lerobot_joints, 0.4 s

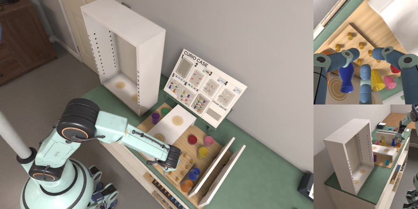R joints 50 21 105 26 45 -86, 352 -351 153, 23 5 -97, 92 31 23, 23, tips 0 -20 146, 17 10 147, -17 10 147. Torso joints 264. Base. Camera 57 -450 1071, 46 34 -82, 67 -74 7
{"j1.pos": 50.2, "j2.pos": 21.0, "j3.pos": 104.7, "j4.pos": 26.2, "j5.pos": 45.3, "j6.pos": -85.7, "grip.pos": 16, "thumb_x.pos": 0.0, "thumb_y.pos": -19.7, "thumb_z.pos": 146.3, "index_x.pos": 17.0, "index_y.pos": 9.7, "index_z.pos": 146.8, "middle_x.pos": -17.0, "middle_y.pos": 9.7, "middle_z.pos": 146.8, "t1.pos": 264.4, "forward.pos": 0.0, "left.pos": 0.0, "turn_left.pos": 0.0}

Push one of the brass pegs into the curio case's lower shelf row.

{"j1.pos": 52.4, "j2.pos": 26.4, "j3.pos": 105.0, "j4.pos": 33.0, "j5.pos": 39.3, "j6.pos": -82.8, "grip.pos": 16, "thumb_x.pos": 0.0, "thumb_y.pos": -19.6, "thumb_z.pos": 146.4, "index_x.pos": 17.5, "index_y.pos": 10.1, "index_z.pos": 146.8, "middle_x.pos": -17.5, "middle_y.pos": 10.1, "middle_z.pos": 146.8, "t1.pos": 264.4, "forward.pos": 0.0, "left.pos": -0.2, "turn_left.pos": 0.0}
